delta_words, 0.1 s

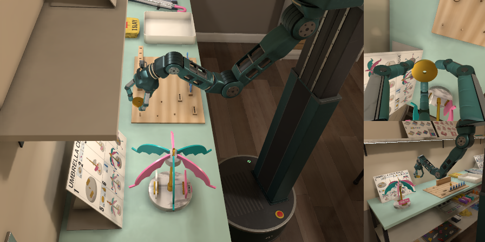R -99 969 1021, -26 97 -2, 94 24 -22, 51, tips 0 -33 152, 30 17 152, -29 17 152. Base. Camera 1183, 5 72 69, 100 -7 0

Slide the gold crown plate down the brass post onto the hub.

R right 12 up 29 near 57 tipnear 1 ccw 3 close 15t500508498i490494497m511494497 B500500500
